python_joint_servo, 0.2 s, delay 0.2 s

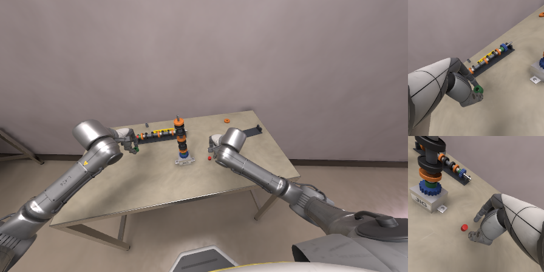R joints 21 30 -38 121 14 -84 50, 573 -146 809, -1 9 -100, 100 10 0, 16, tips 15 28 134, 17 73 136, 7 47 80, -11 43 72. L joints 28 44 -33 125 30 -87 53, 601 215 892, -1 -9 -100, -100 7 0, 7, tips 16 -34 134, 16 -68 136, 7 -48 68, -11 -46 60. Torso joints 703. Base. Camera 134 -15 1403, 68 -13 -72, -19 -98 0
right.servo_j([0.365, 0.532, -0.671, 2.104, 0.252, -1.469, 0.875])
right.gripper.move(0.016)
right.move_thumb(0.015, 0.028, 0.134)
right.move_index(0.017, 0.073, 0.136)
right.move_middle(0.007, 0.047, 0.080)
right.move_ring(-0.011, 0.043, 0.072)
left.servo_j([0.493, 0.761, -0.572, 2.178, 0.528, -1.511, 0.922])
left.gripper.move(0.007)
left.move_thumb(0.016, -0.034, 0.134)
left.move_index(0.016, -0.068, 0.136)
left.move_middle(0.007, -0.048, 0.068)
left.move_ring(-0.011, -0.046, 0.060)
torso.move(0.703)
base.move(0.000, 0.000, 0.000)

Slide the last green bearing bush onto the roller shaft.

right.move_index(0.016, 0.074, 0.136)
right.move_middle(0.006, 0.047, 0.080)
right.move_ring(-0.011, 0.043, 0.071)
left.servo_j([0.693, 0.725, -0.580, 2.187, 0.747, -1.565, 0.799])
left.gripper.move(0.000)
left.move_thumb(0.018, -0.052, 0.128)
left.move_index(0.019, -0.051, 0.130)
left.move_ring(-0.011, -0.047, 0.060)
